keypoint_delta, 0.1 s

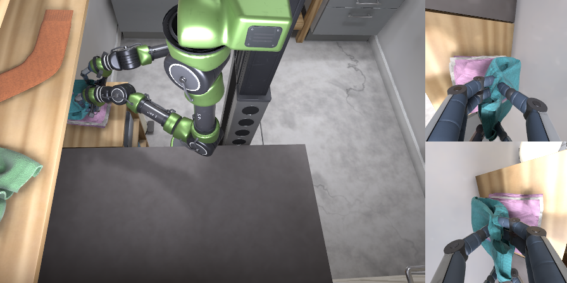R -449 1041 740, -57 82 -9, 82 57 -1, 5, tips 0 -11 144, 12 11 146, -12 11 146. L -449 1040 622, -56 82 12, -82 -57 4, 3, tips 0 10 144, 12 -9 146, -12 -10 146. Base. Camera 1186, 6 91 42, 100 -7 0

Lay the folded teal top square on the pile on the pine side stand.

R505516500509508499502502499t500501500i500498499m500498499 L505517499509506501502500502t500498499i500501500m500502499
